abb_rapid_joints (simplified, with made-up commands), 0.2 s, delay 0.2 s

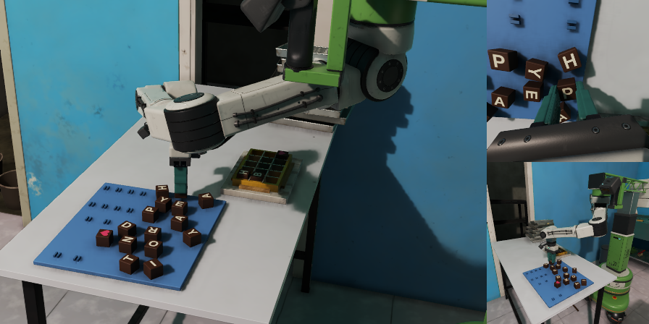R joints -45 81 105 104 -78 -78 102, 742 -61 54, 0 0 -100, 28 -96 0, 29. Torso joints 387. Base. Camera 289 1256 811, 20 -87 -45, -97 -24 4
MoveAbsJ [-45.2,81.4,104.7,104.3,-77.8,-78.0,102.3], v10, fine, tool0;
g_MoveTo 29.2;
Set_torso [387.3];
Set_base [0.0,0.0,0.0];

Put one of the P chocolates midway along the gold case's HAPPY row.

MoveAbsJ [-40.4,84.7,101.6,110.5,-80.8,-81.0,96.4], v300, fine, tool0;
g_MoveTo 27.2;
Set_torso [386.2];
